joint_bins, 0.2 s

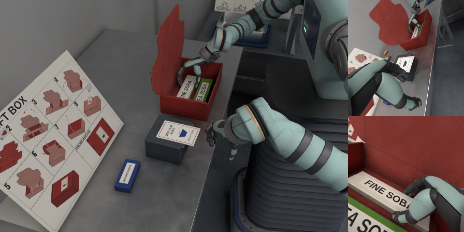R joints 32 39 -48 118 37 -83 111, 456 -78 822, 8 42 -91, 98 -19 0, 41, tips 13 13 104, 17 66 105, 3 66 105. L joints -11 65 25 127 118 -90 -1, 337 360 952, 0 0 -100, -64 77 0, 49, tips 13 -9 105, 17 -70 106, 3 -70 106. Torso joints 245. Base. Camera 386 921 1556, 9 -74 -67, -99 -12 -1

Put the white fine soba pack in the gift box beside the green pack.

128 128 128 128 128 128 128 134 128 123 129 128 132 128 128 131 128 128 128 128 128 128 128 128 154 128 128 128 128 128 128 128 128 128 128 128 128 128
